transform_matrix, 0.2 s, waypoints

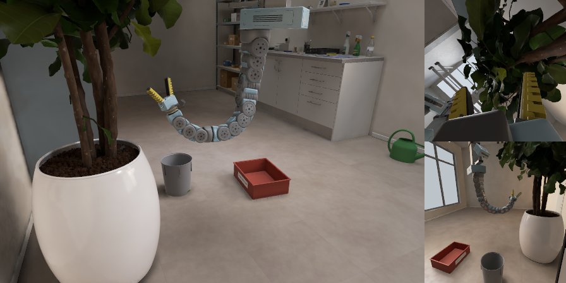R 462 402 934, 34 20 92, 22 93 -28, 92. Base. Camera -375 1509 1150, 41 -84 -36, -90 -44 -1
matrix: 0.913 0.223 0.342 0.462 -0.302 0.933 0.197 0.402 -0.275 -0.283 0.919 0.934; gripper: 0.092
base: 0.000 0.000 0.000

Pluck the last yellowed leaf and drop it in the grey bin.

matrix: 0.949 0.232 0.213 0.428 -0.270 0.948 0.170 0.445 -0.163 -0.219 0.962 1.012
